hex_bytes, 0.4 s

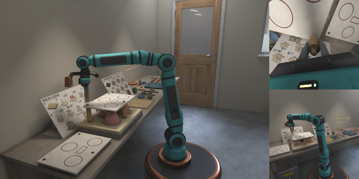R -341 381 1259, 0 100 0, 10 0 -99, 33. Base. Camera 648, -1 27 96, 100 3 0

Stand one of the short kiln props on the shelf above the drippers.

7FE81E8C4800800800FF3800800800
